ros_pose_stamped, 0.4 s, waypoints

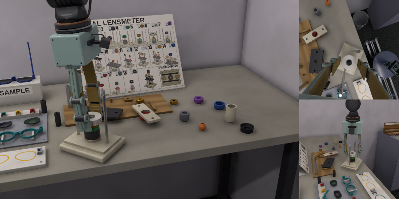R 646 310 100, 5 -8 -100, -82 -57 0, 73. Base. Camera 194 -435 547, 61 67 -42, 74 -67 -1
pose: {position: {x: 0.6462, y: 0.3098, z: 0.1004}, orientation: {x: 0.886, y: -0.461, z: 0.038, w: 0.023}}
gripper: {position: 0.0731}
base: {forward: 0.0000, left: 0.0000, turn_left: 0.000}

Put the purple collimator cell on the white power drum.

pose: {position: {x: 0.6728, y: 0.3199, z: 0.1389}, orientation: {x: 0.868, y: -0.495, z: 0.036, w: 0.023}}
base: {forward: -0.0001, left: 0.0001, turn_left: 0.000}
